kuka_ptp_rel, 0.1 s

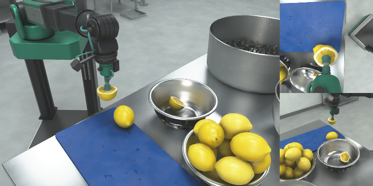R joints -38 101 96 153 -4 -97 75, 634 436 155, 9 -1 -100, -61 -79 -5, 0. Torso joints 610. Camera 1295 557 618, -81 -3 -58, -3 100 0

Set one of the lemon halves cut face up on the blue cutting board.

PTP_REL {A1 0.48, A2 -1.51, A3 -0.5, A4 -0.8, A5 -0.71, A6 -0.19, A7 -0.63}
